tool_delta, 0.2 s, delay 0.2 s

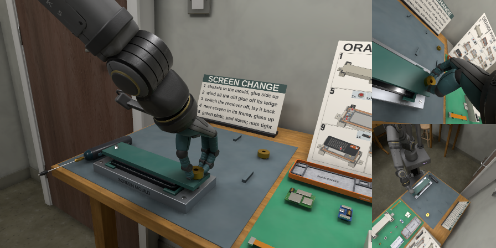R 22 231 404, 0 100 0, 79 0 61, 18, tips 9 23 104, 18 54 105, 8 55 105. Base. Camera 286, 1 34 94, 100 -2 0

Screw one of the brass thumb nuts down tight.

R500500500500500501482t518535481i498480491m496485493 B500500500
